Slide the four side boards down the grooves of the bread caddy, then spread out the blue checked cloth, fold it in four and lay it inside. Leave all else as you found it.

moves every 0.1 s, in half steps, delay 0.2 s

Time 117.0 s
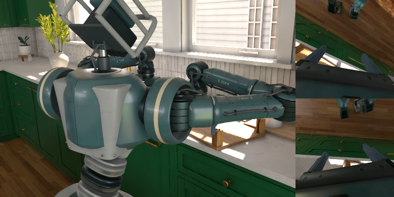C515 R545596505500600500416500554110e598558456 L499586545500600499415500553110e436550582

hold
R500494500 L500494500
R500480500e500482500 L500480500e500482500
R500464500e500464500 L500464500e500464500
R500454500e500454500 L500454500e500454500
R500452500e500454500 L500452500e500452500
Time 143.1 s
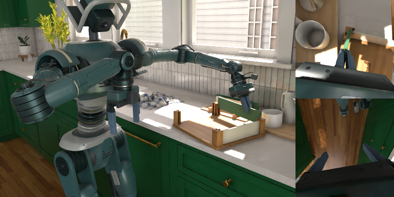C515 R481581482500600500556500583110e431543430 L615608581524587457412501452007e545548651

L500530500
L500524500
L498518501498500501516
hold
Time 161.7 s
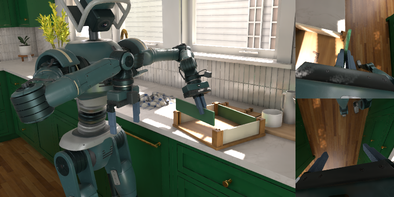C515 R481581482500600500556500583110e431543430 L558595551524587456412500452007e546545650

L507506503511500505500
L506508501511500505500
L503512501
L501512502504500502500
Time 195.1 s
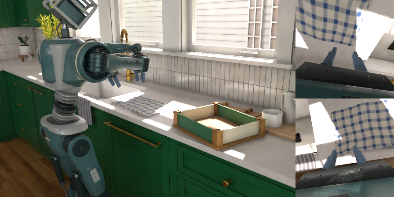C515 R451598701533590528565500424050e490555639 L486599732508599507435500576050e407542732

hold
R500500500
hold
hold
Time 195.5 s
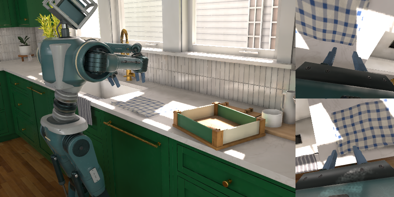C515 R451598702534590528564500423050e489555640 L486599732508599507436500577050e407542732

hold
R494526513500496500506 L481526508499496498506
R488552525499492498500 L462552516496492498500
R483562533498492497500 L451564521496492498500
R484560530498492497500 L455562518498492497500
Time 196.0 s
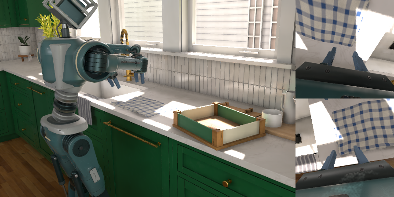C515 R450604704533590528566499425056e488558640 L483604733509599506434501575056e403544734

R488560522498494497500 L465562512499494498500
R493558514499496498500 L477558508497496499500
R497554509500496500500 L487554506
R498548504 L495550503
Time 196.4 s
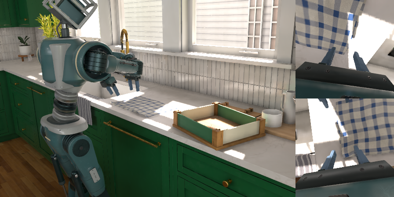C515 R447617710534590528569496428056e482563643 L475618736510599505430504572056e396551736

R498536501 L499538498
R499526498 L500526500
R499514498 L500514500
hold
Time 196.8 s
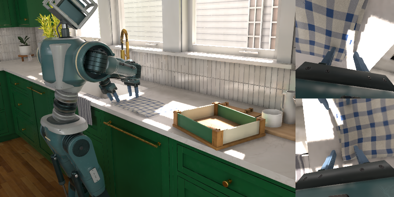C515 R447626710534590528570496429056e480566642 L474627737510599504430504571056e396555736

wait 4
L502500499
hold
hold
hold
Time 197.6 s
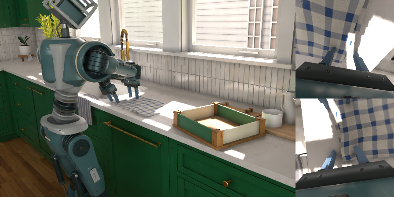C515 R447626710534590528570496429056e480567642 L474627736510599504430504571056e396555736

R501502502 L500502500
R503504501 L500506500
R503506501 L500508500
R504508502 L500510500
R503508505
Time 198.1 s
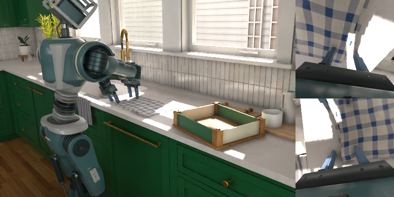C515 R447627710534590529570496429056e480567642 L474627736510599504430504571056e396555736

R503510505
hold
hold
R505510504500502500492 L500510500500500500492
hold
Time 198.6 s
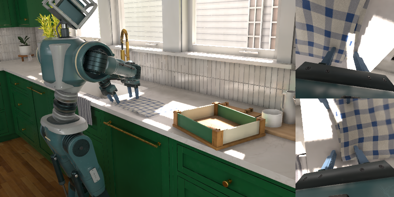C515 R447627710533590529570497429055e480567642 L474627736510599505430504571056e396555735

R504510502499500498492 L500510500501500502492
R503510501500500500492 L498510501501500502492
R503510501498500501492 L498510501501500502492
R503510501498502501492 L498510504499500503492
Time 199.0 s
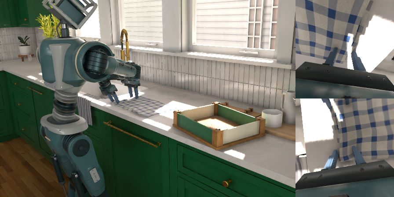C515 R448627711534589529570496429041e480567642 L475627736511599505430504571041e396555735

R501510502501500502492 L498510504499500503492
R499510503501500502492 L496510505501500502492
R499510503499500503492 L495510503501500502492
R498510501499500503492 L495510503501500502492
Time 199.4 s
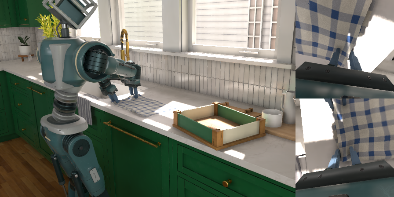C515 R448627710535589529570496429026e480567642 L475627736511599504430504572026e396555735

R498510501499500503492 L498510504501500502492
R498510501498500501492 L498510504501500502492
R498510501498500501493 L496510505501500502494
hold
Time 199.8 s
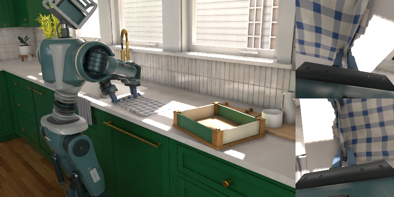C515 R448627711535590528570495429012e480567642 L475627736511599505430504572012e396555735

R500510500501500502495 L497510502500498500495
hold
R500510500499500503495 L497510502499500503495
hold
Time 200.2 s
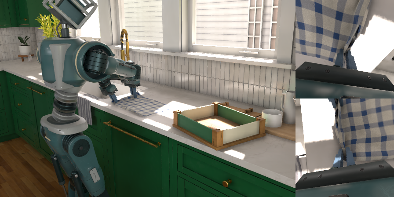C515 R448627711535589529570496429011e480567642 L475627736511599505430504571011e396555736

hold
hold
R508488490499502503500 L507490493502500503500
R518464481501502504500 L518468483503502505500
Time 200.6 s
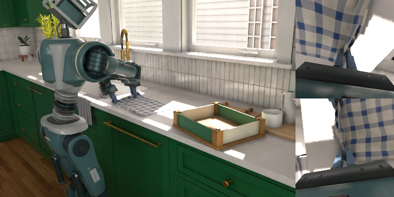C515 R448627710534590529570497429010e480567642 L474627736510599505430504571010e396555735

R527448472502502503500 L528450474505502504500
R529442464502504503500 L533444463504502502500
R536442457501504502496 L539444454501504502500
R543442450500504500500 L547442447500504500500
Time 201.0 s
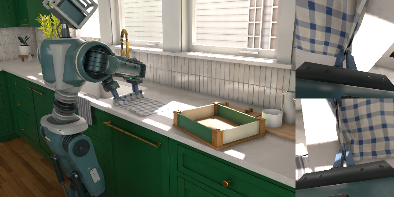C515 R454615704532590530568500427009e489563638 L481616729507599507431500573010e402551734

R545440446500506500500 L550440442500504500500
R545440446500506500497 L551438440500504500500
R547444447498504501500 L549442441500504500500
R548452446497504499500 L549452441499504498500
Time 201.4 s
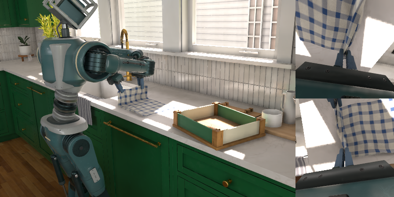C515 R462604693533590529566500425004e501557629 L490605718507599507434499575010e413545728

R548470446499506498500 L552468441499504498500
R545488446499506498500e540478449 L552488441499504498500
R547508445496504498500e538472448 L551510440496504498500
R547526445493504497500e532488447 L548528439495504496500
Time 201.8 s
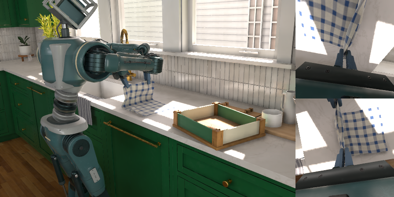C515 R472596681534590528564499423004e510553619 L501597705508599506436500577010e424542719

R547544445492504496500e527508446 L551544440494506494500
R549556443494504494500 L551556440494506494500
R549560443495506496500 L550562438494504494500
R547560445495506496500 L550560438496504493500
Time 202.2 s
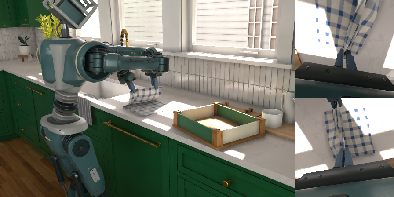C515 R484606667538590522561493421004e517553606 L514608690511599501439506579010e434547708

R542558448494504494500 L546558443497504495500
R538554453494504494500 L542554451495504496500
R530548463 L532548462495504496500
R521542474497502499517 L523542473498502497511
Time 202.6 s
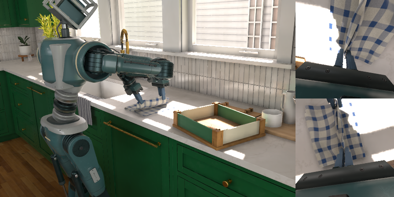C515 R492617657542589517558489419004e520558594 L522619680514599498441510580010e441555692

R510524486 L512526485
hold
R500500500
hold
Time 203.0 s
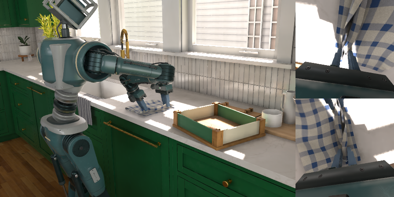C515 R495623653542589516557488419021e520560590 L526625676515599496442512581021e444558684

hold
hold
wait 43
R503498498499500498500 L503498498497500499500
R515492483489500491500 L515494483487500492500
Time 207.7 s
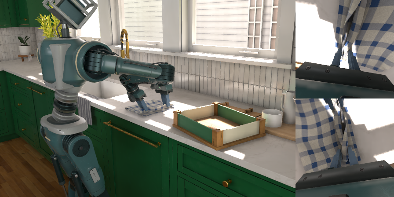C515 R495623654542589516557488419021e520560590 L526625676515599497442512581021e444558684

R528488467477500484500 L527490465477500484500
R534496461472500480500e503482512 L533496459473500482500
R534500461472500480500e502486513 L534500461473500482500
R524478472480500484500e502476513 L524478472480500484500
